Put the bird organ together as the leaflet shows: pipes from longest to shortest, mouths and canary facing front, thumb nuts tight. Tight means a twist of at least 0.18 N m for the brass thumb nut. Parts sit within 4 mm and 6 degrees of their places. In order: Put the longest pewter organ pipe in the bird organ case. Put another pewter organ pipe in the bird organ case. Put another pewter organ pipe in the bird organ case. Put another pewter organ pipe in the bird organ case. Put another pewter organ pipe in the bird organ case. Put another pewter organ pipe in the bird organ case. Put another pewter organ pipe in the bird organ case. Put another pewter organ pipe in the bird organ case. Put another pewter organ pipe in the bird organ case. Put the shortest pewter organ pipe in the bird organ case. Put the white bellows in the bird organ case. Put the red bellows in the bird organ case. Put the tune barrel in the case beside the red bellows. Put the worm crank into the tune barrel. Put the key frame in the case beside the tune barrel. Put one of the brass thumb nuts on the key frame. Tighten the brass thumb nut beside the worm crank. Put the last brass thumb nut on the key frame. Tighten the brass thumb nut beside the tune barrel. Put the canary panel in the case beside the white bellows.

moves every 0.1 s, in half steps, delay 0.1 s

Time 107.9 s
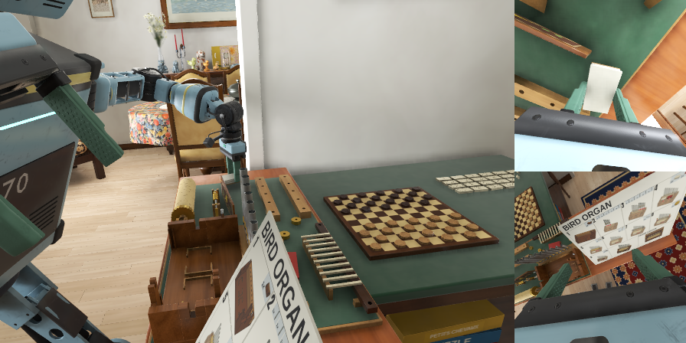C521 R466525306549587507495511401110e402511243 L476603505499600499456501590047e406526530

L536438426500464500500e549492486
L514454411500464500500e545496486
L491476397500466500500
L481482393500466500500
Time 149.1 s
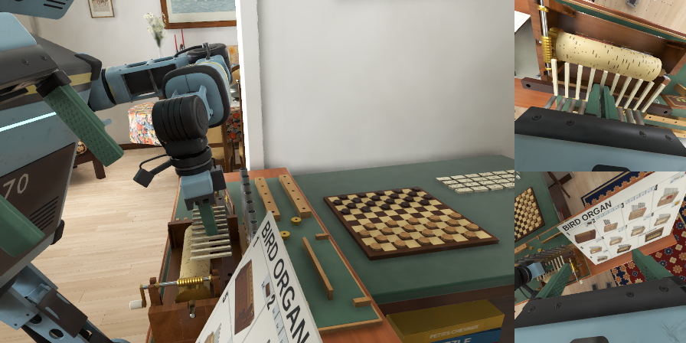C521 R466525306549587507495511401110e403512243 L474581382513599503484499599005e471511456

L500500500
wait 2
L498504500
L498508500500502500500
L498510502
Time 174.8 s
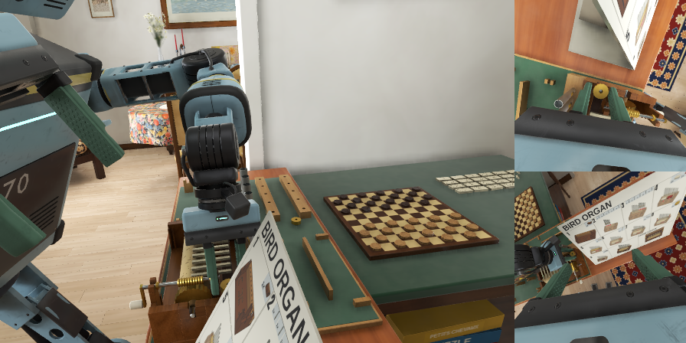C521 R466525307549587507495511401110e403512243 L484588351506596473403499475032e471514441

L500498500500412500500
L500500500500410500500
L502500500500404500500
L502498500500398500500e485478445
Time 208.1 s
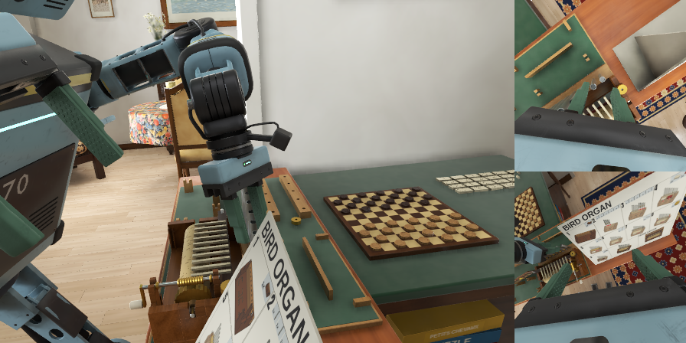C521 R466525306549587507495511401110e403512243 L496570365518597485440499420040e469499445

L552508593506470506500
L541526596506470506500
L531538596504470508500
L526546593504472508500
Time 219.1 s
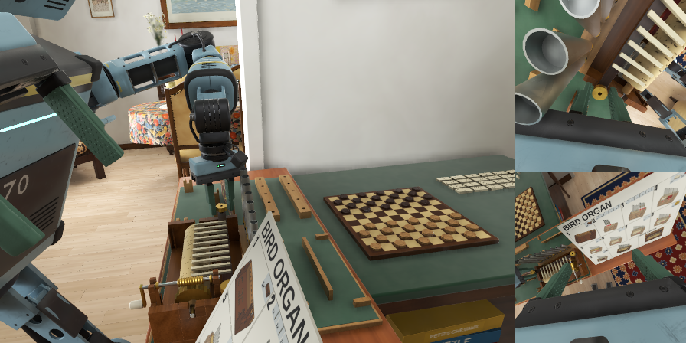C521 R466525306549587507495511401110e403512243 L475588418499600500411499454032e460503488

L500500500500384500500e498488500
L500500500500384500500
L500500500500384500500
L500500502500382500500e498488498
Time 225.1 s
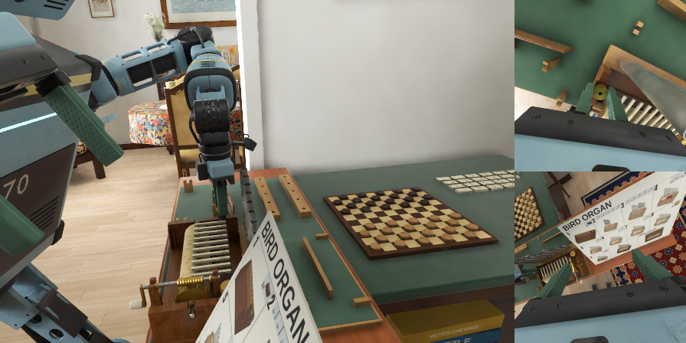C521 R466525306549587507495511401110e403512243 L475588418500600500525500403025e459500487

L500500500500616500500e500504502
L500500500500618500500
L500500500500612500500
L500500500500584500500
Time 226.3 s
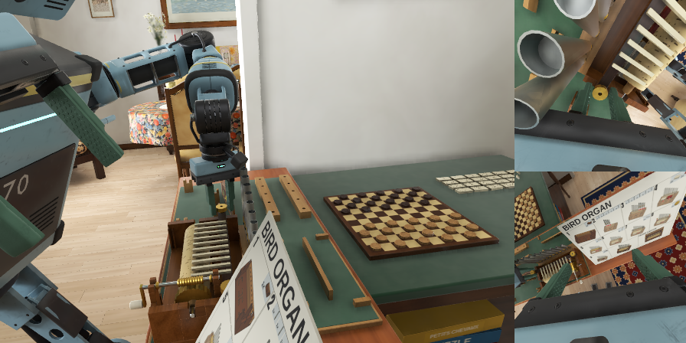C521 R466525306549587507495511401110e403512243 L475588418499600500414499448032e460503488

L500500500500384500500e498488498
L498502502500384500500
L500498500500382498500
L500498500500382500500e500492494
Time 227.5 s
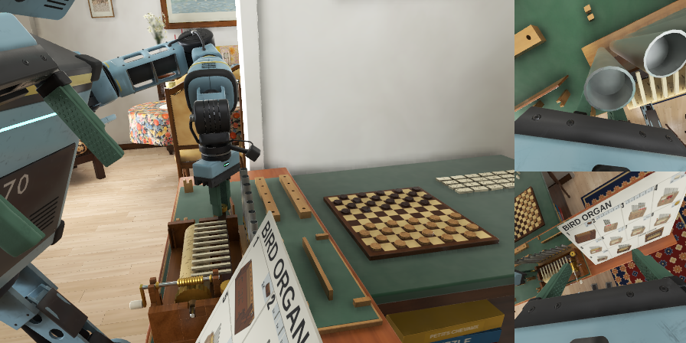C521 R466525306549587507495511401110e403512243 L475588418500600500443500418023e459502488

L500500500500606500508
L500500500500528500500
L500498500500438500500
L500500500500394500500e500492494
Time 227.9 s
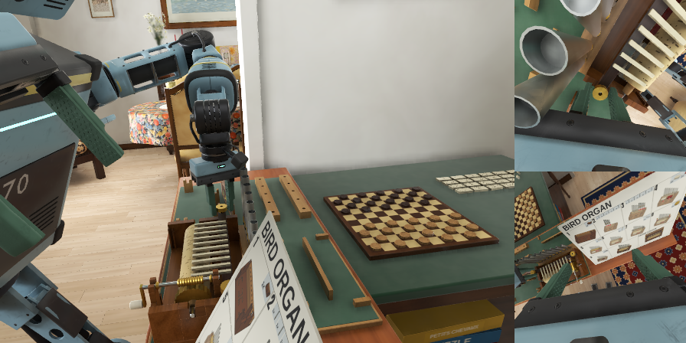C521 R466525306549587507495511401110e403512243 L475588418500600500415499447031e460503488

L500500500500384500500
L500500500500384500500e500492494
L500500500500384500500
L500500500500382500500e500492496
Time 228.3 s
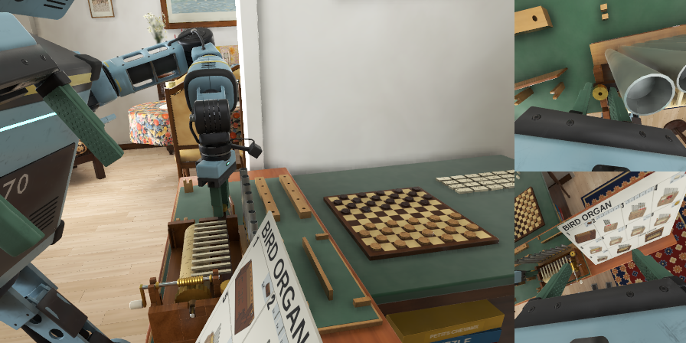C521 R466525306549587507495511401110e403512243 L475588418500600500485500401031e459501487

L500500500500394500490
L500500500500472500500
L500502500500562500500e500502500
L500502500500608500496
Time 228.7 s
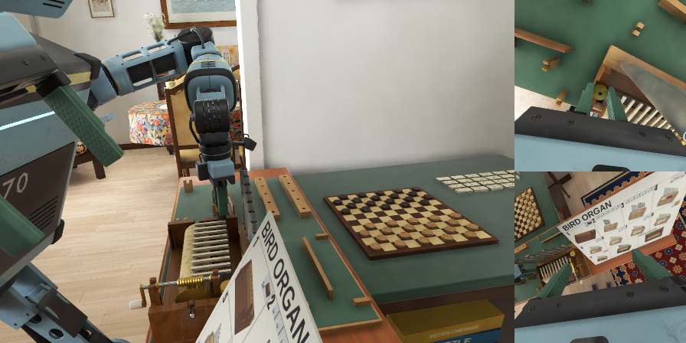C521 R466525306549587507495511401110e402511243 L475588418500600500527500404024e459501487

L498502500500614500500
L498502500500588500500e500504504
L498500500500558500500
L500500500500542500500
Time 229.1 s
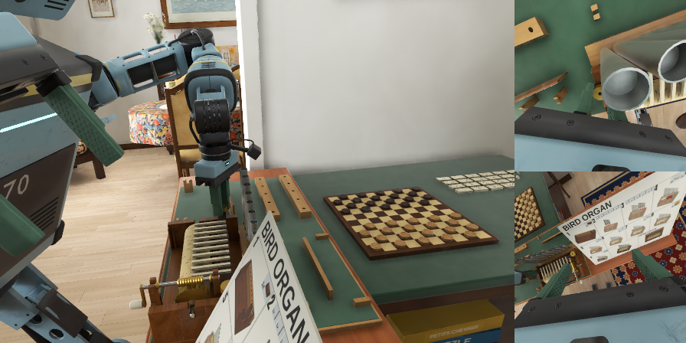C521 R466525306549587507495511401110e403512243 L475588418500600500461500408024e459502487

L500500500500538500500
L500500500500538500500
L500500500500540500500
L498500500500564500500e500498498
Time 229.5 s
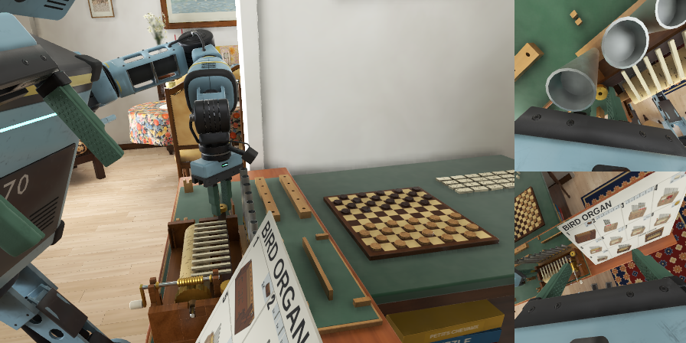C521 R466525306549587507495511401110e403512243 L475588418500600500432500427024e459502488

L498500500500588500510
L498500500500534500508
L500500500500444500500
L500500500500394500500e500492494
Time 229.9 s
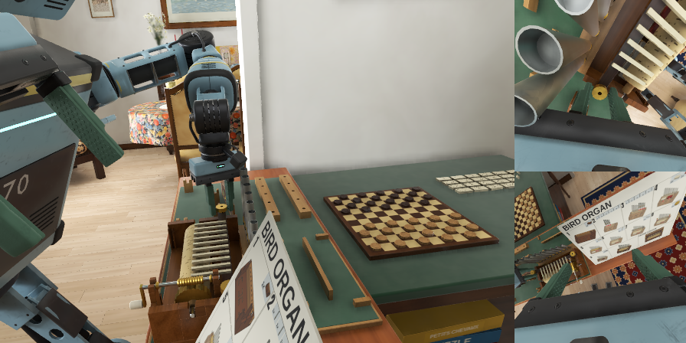C521 R466525306549587507495511401110e403512243 L475588418500600500414500450032e459503488

L500502500500384500500
L500500500500384500500e500492494
L502500500500384500500
L502500500500384500500e500490494
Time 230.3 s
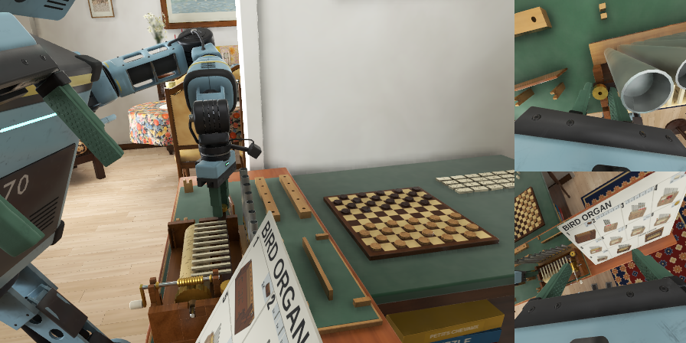C521 R466525306549587507495511401110e403512243 L475588418500600500483500401032e459501487

L500500500500390500490
L500498500500462500500
L498500500500554500500e500502500
L500500500500604500495
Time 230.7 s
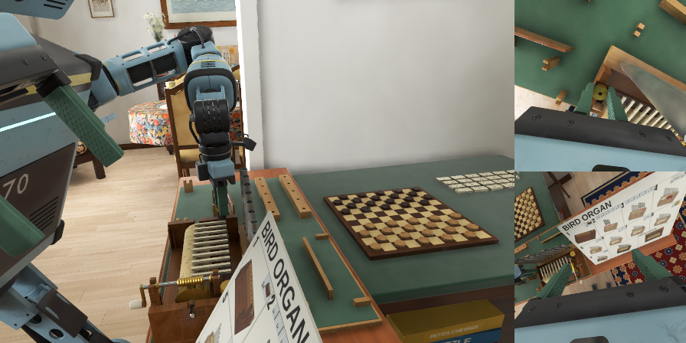C521 R466525306549587507495511401110e403512243 L475588418500600500529500404024e459500487

L500500500500614500500
L500500500500592500500e500506504
L500500500500560500500
L498500500500542500500
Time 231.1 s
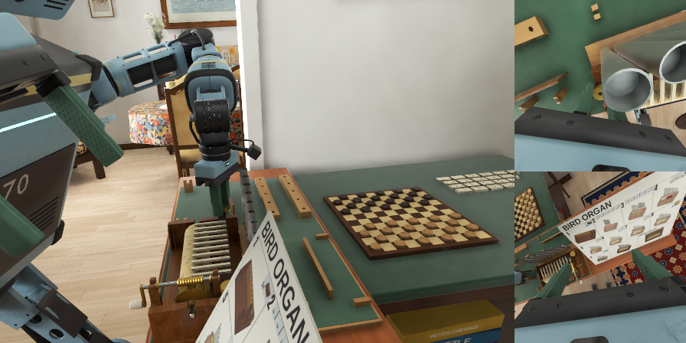C521 R466525306549587507495511401110e403512243 L475588418500600500457500410024e459502487

L498500500500538500500
L498500500500538500500
L500500500500538500500
L498500500500562500500e500498498
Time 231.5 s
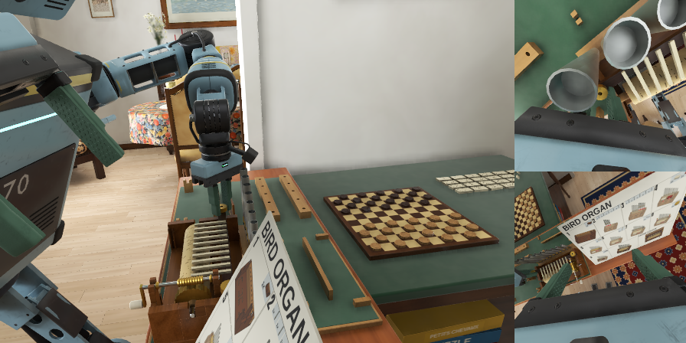C521 R466525306549587507495511401110e403512243 L475588418500600500433500426024e459502488

L498500500500590500510
L498500500500540500507
L500500500500454500500
L500500500500422500500e500494496
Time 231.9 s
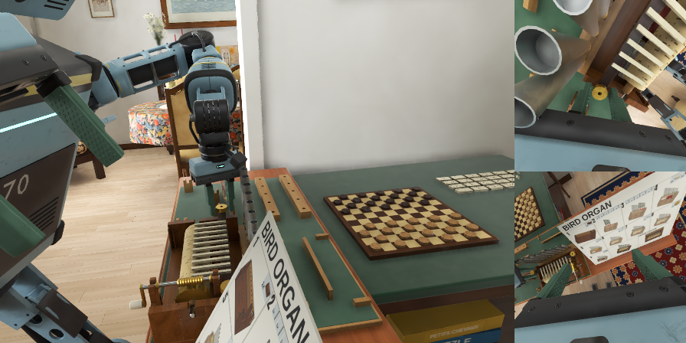C521 R466525306549587507495511401110e403512243 L475588418500600500413500451031e459503488

L500500500500440500500
L500500500500456500500
L500500500500460500500
L500500500500462500500
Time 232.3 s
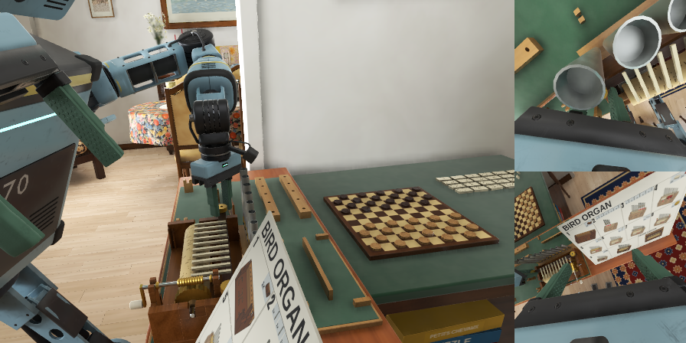C521 R466525306549587507495511401110e403512243 L475588418500600500440500420031e459502488

L500500500500464500500e500494496
L502500500500442500500
L502500500500410500500e500494496
L500500500500398500500
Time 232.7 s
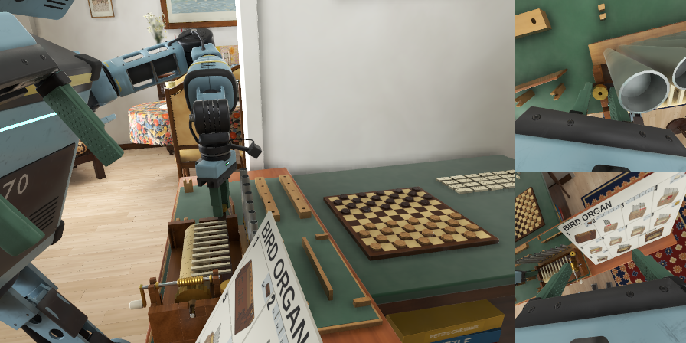C521 R466525306549587507495511401110e403512243 L475588418500600500480500402031e459501487

L500500500500406500500e500490494
L500500500500434500500
L500500500500470500500
hold
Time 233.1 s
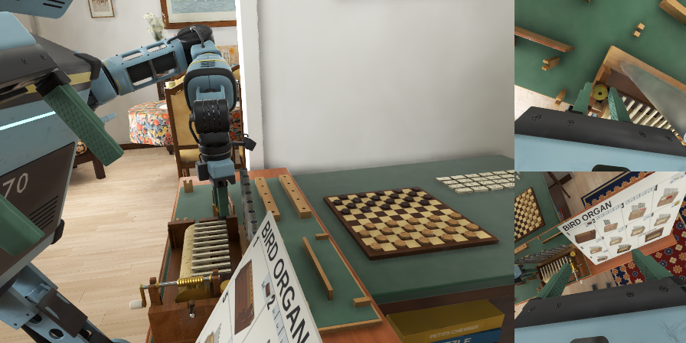C521 R466525306549587507495511401110e402511243 L475588418500600500538500407031e459500486

hold
L500500500500548500490
L500500500500592500500
L500500500500608500500e500506502
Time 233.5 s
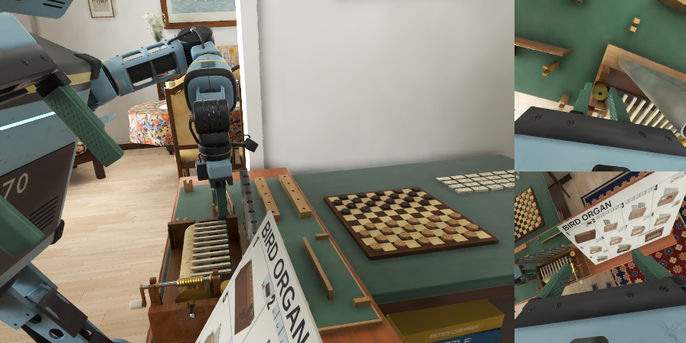C521 R466525306549587507495511401110e402511243 L475588418500600500515500401025e459500487

L500500500500610500500
L500500500500610500500
L500500500500608500494e500502502
L500500498500610500500
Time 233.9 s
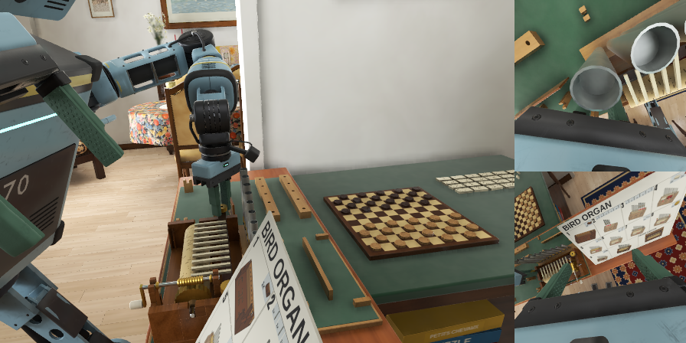C521 R466525306549587507495511401110e403512243 L475588418500600500438500421025e459502488

L500500498500594500510
L500500498500514500507
L500500500500430500500e500494496
L500500500500392500500
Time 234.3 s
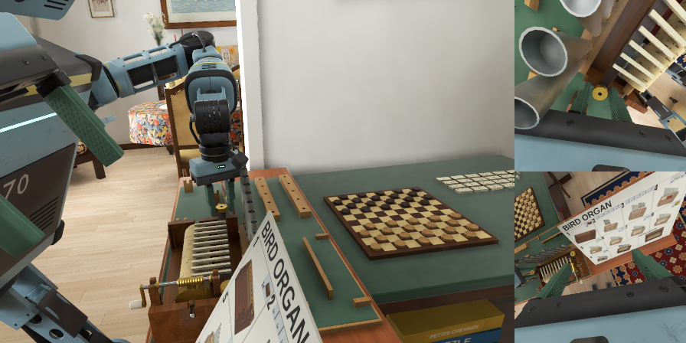C521 R466525306549587507495511401110e403512243 L475588418499600500416500446032e460503488

L500500500500384500500e498488500
L498502502500382500500
L500498500500382500500
L502498500500384500500e498488498
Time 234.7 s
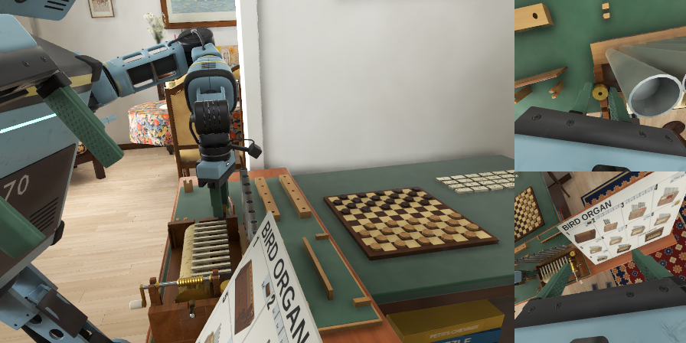C521 R466525306549587507495511401110e403512243 L475588418500600500487500401032e460501487

L500502500500400500490
L498500500500482500500
L500498500500568500500
L500498500500608500494e500504504
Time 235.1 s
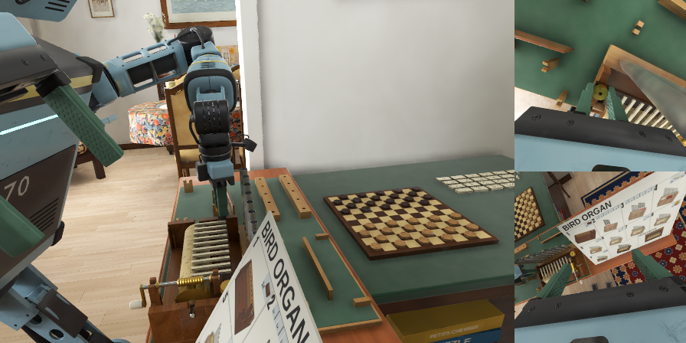C521 R466525306549587507495511401110e403512243 L475588418500600500532500405025e459500487

L500498500500616500500
L500498500500618500500e500502502
L500498500500612500500
L500498498500584500500
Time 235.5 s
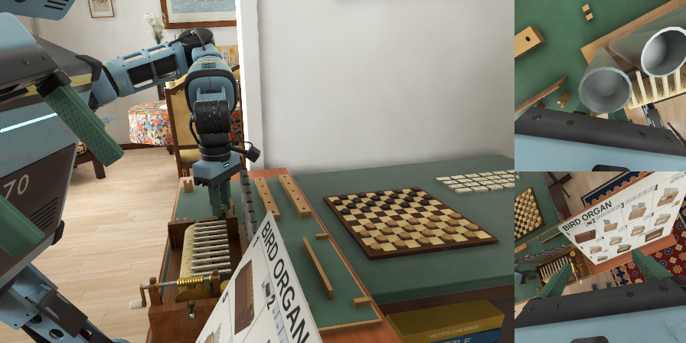C521 R466525306549587507495511401110e403512243 L475588418499600500442500419024e460502487

L500498498500554500500
L500498498500542500500
L500498498500538500500
L500498498500538500500e500496498
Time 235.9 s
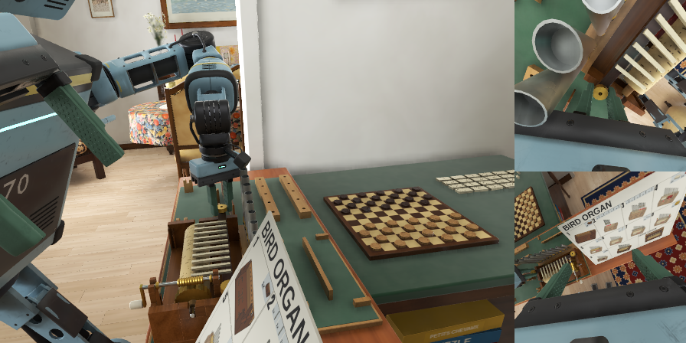C521 R466525307549587507495511401110e403512243 L475588418499600500413500450024e460503488

L500498498498530500510
L500498498498478500507
L500498498500418500500e500494496
L498502502500390500500
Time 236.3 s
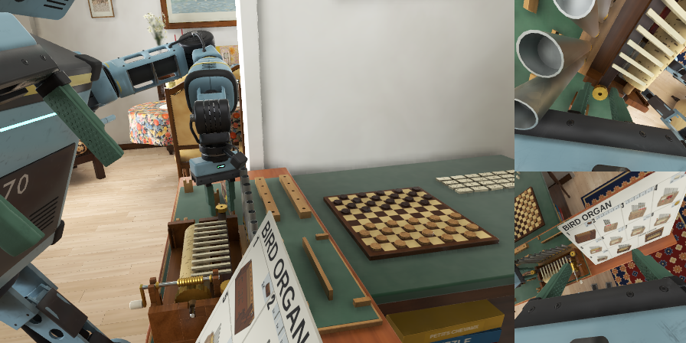C521 R466525306549587507495511401110e403512243 L475588418499600500414499448034e460503488

L500502502500384500500e498490500
L500500500500384500500
L500498500500384500500
L500500500500384500500e500494496
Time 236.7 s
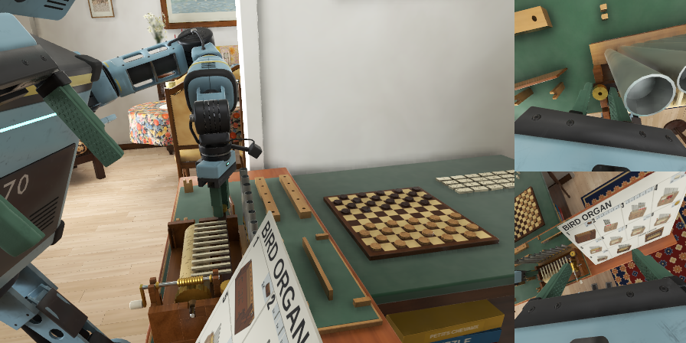C521 R466525306549587507495511401110e403512243 L475588418500600500484500401031e459501487

L500500500500394500490
L500500500500472500500
L500502500500562500495e500502502
L500502500500606500500
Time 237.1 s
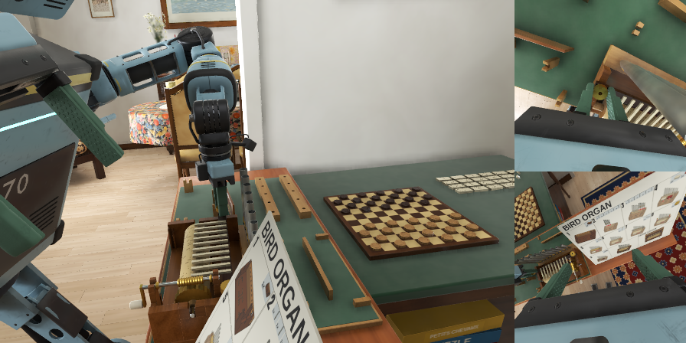C521 R466525306549587507495511401110e403512243 L475588418500600500526500403024e459501487

L500502500500616500500
L500502500500618500500e500506504
L500502500500616500500
L500502500500616500500
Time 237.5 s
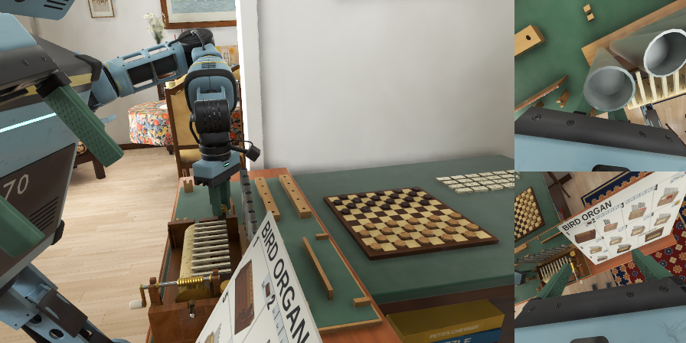C521 R466525306549587507495511401110e403512243 L475588418500600500452499412024e459502488

L500500498500606500510e502506498
L500500498500528500508
L500500498500438500500e500494498
L500502500500394500500
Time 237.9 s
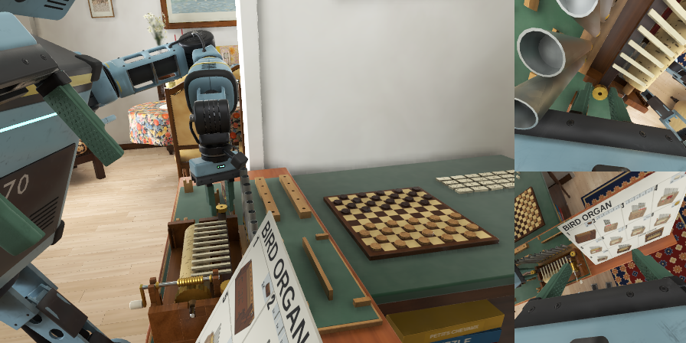C521 R466525306549587507495511401110e403512243 L475588418500600500415500448031e460503488

L500500500500384500500e498488500
L500500502498384500500
L500498500500384500500
L500498500500384500500e500492494
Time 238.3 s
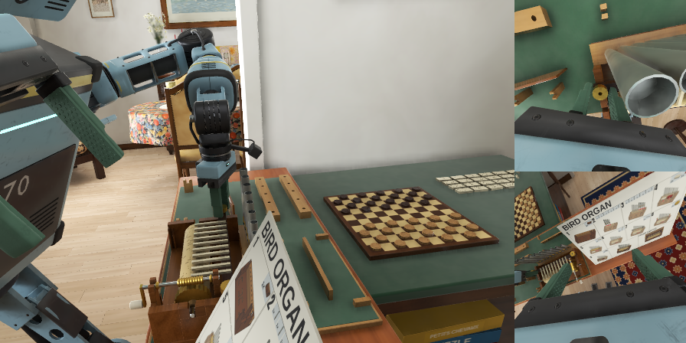C521 R466525306549587507495511401110e403512243 L475588418500600499484499401031e459501487

L500500500500394500490
L500500500500470500500
L500502500500562500500e500502502
L500502500500608500496
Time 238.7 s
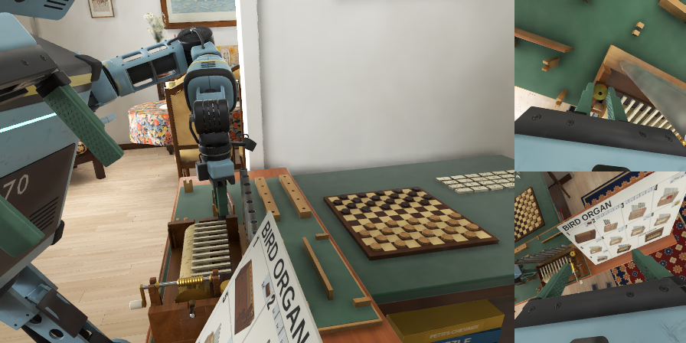C521 R466525306549587507495511401110e403512243 L475588418500600500527500404024e459501487

L500502500500616500500
L500502500500618500500e502508498
L500502500500618500500
L500502500500616500500
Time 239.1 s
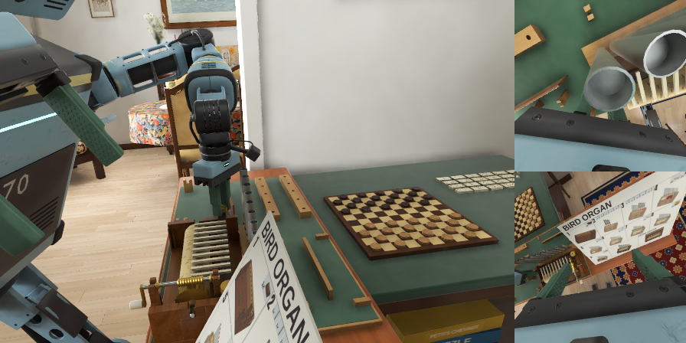C521 R466525306549587507495511401110e403512243 L475588418500600500443500418023e459502488

L500502500500606500510e500504502
L500502500500528500508
L500502500500438500500
L500498498500394498500e500494498
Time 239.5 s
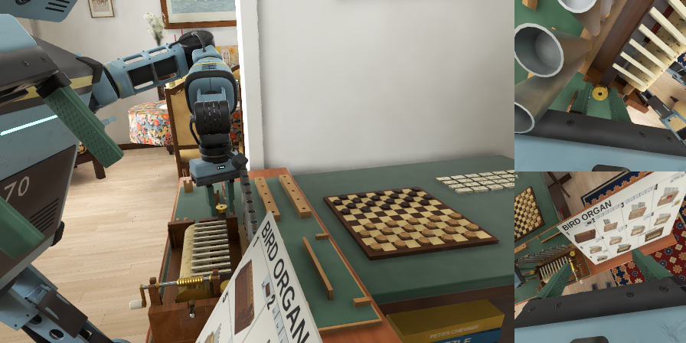C521 R466525306549587507495511401110e403512243 L475589418499600500415499448031e460503488

L500500500500384500500e500492496
L500500500500384500500
L500500500500382500500e500492496
L500500500498384500500
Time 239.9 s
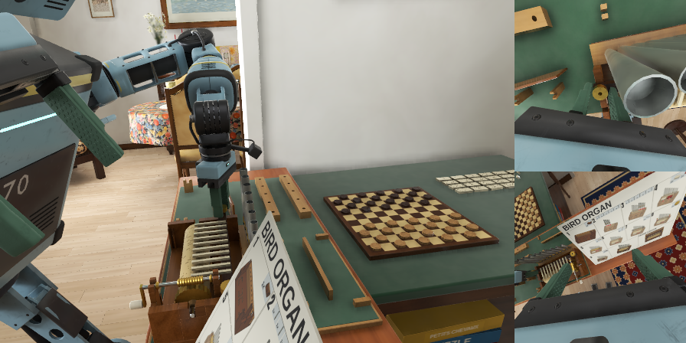C521 R466525306549587507495511401110e403512243 L475589418500600500484500401031e460502487

L500500500498394500490e498488496
L500502502500472500500
L500498500502562500500
L500500500502606500495
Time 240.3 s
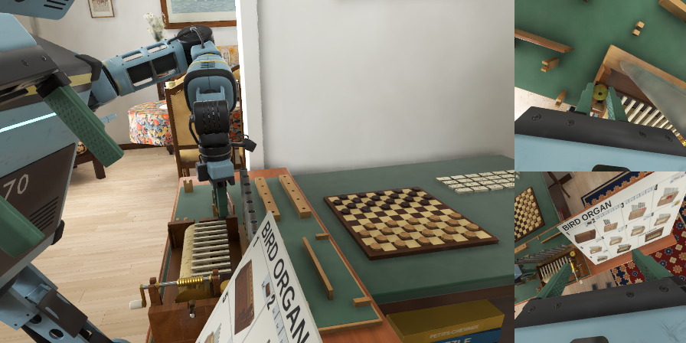C521 R466525306549587507495511401110e403512243 L475589418500600500526500403024e459500487

L500500500500616500500e500506504
L500500500500618500500
L500500500500618500500
L500498498500616500500e500504504
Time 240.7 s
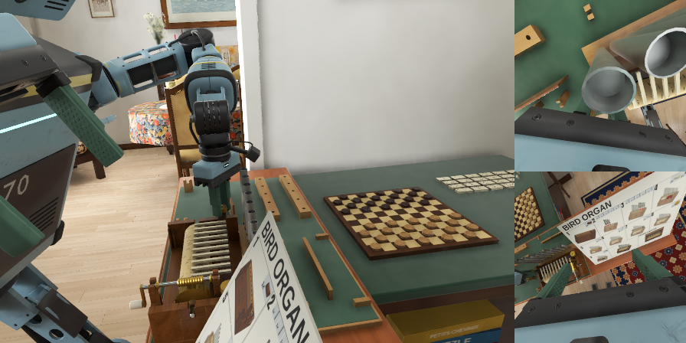C521 R466525306549587507495511401110e403512243 L475589418500600500452500412024e460502487

L500498498500604500510
L500498498500528500507
L500500500500438500500e500494496
L500502502500394500500
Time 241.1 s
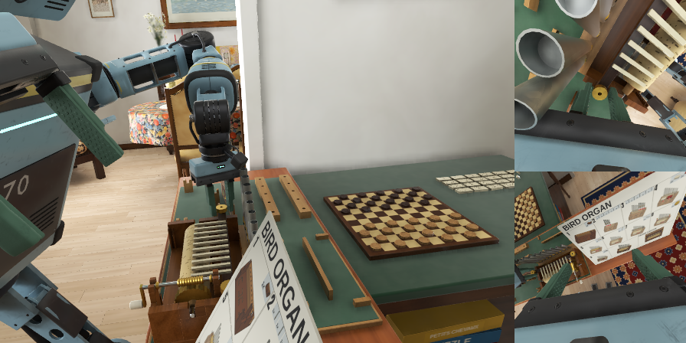C521 R466525306549587507495511401110e403512243 L475588418500600500415500448031e460503488

L500500502500384500500e498490500
L500502500498382500500
L500500498500384500500e500494498
L500500500500396500500
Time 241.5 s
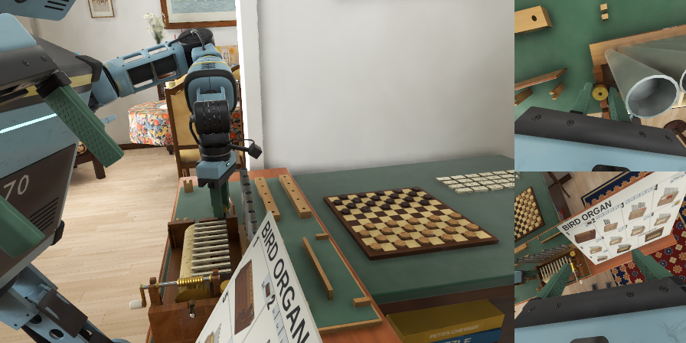C521 R466525306549587507495511401110e403512243 L475589418500600499485499401031e459502487

L500500500500412500500e500492496
L500500502500446500500
L500500500500480500500
hold
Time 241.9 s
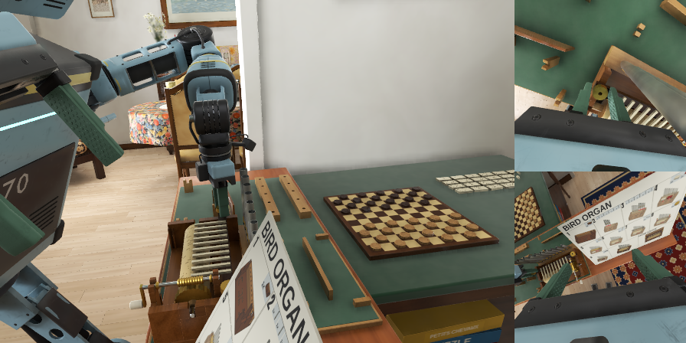C521 R466525306549587507495511401110e403511243 L475588418500600500536500407031e459500487

hold
L500498500500546500490
L500498500500590500500
L500500500500606500500e500502500
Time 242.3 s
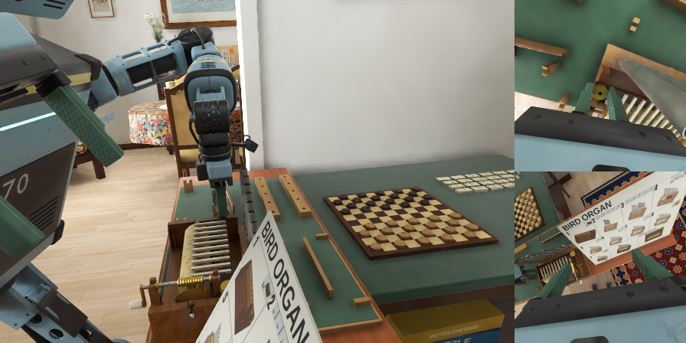C521 R466525306549587507495511401110e403512243 L475588418500600500515500401025e459501487

L500500500500608500500
L500500500500610500500
L500500500500610500494e500504502
L500500498500608500500
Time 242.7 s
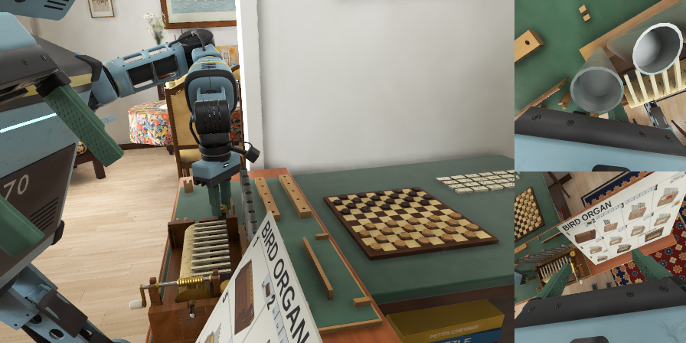C521 R466525306549587507495511401110e403512243 L475588418499600500447500415025e459502488

L500500498500592500510
L500500498500514500507
L500500500500430500500e500494496
L500500500500392500500
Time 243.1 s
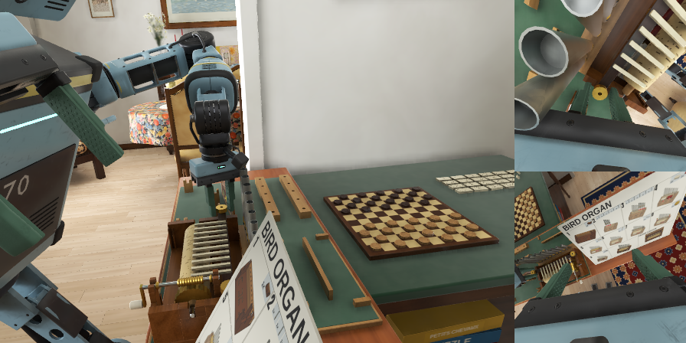C521 R466525306549587507495511401110e403512243 L475588418499600500416499446032e460503488

L500500500500384500500e498490500
L500502502500382500500
L500500500500384500500
L500498500500384500500e500490494
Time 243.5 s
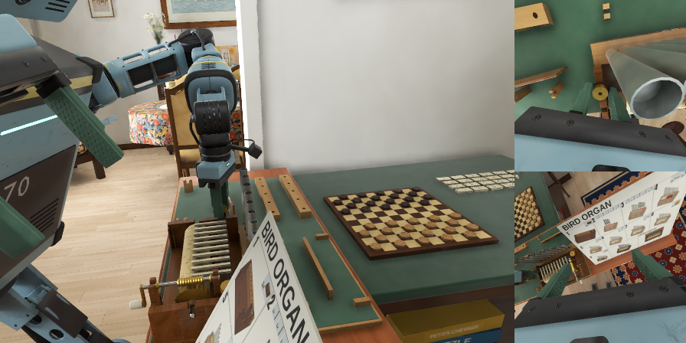C521 R465525306549587507495511401110e403512243 L475588418500600500488500401032e460502487

L500500500500400500490
L500500500500480500500
L498504500500568500500e500504504
L500500500500610500500
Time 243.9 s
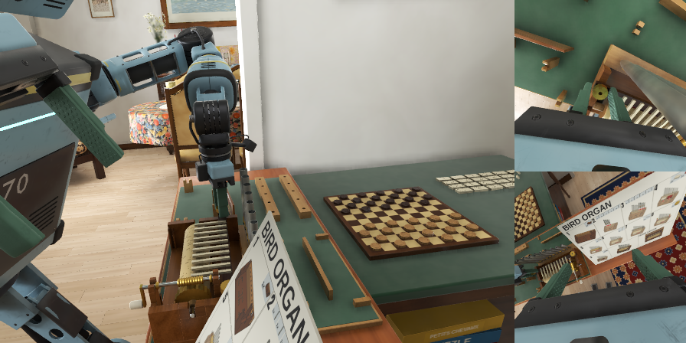C521 R466525306549587507495511401110e403512243 L475588418500600500533500406032e460501487

L500500500500616500500
L500500500500616500500e500506504
L500500498500616500494
L500500498500616500500
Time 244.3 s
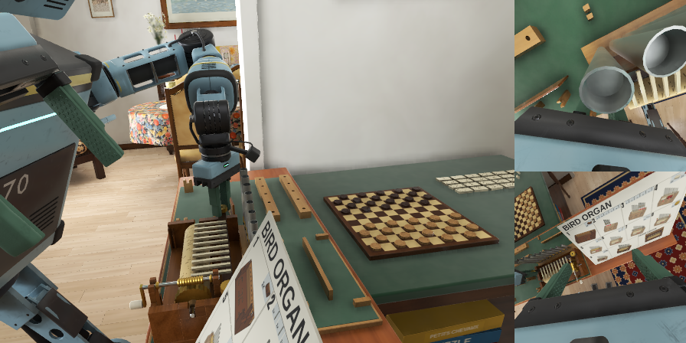C521 R466525306549587507495511401110e403512243 L475589418499600500442500419025e460502487

L500500498500600500507e500502504
L500500498498520500500
L500500500500432500500
L500500500500392500500e500492496
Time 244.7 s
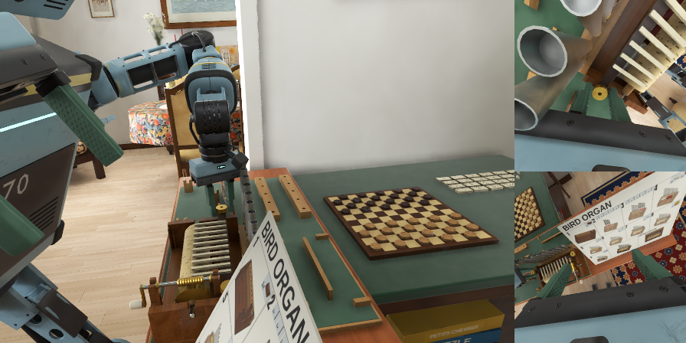C521 R466525306549587507495511401110e403512243 L475588418499600500416499446032e460503488

L500500500500384500500
L500500500500382500500e498488500
L500502500500382500500
L502498500500384500500
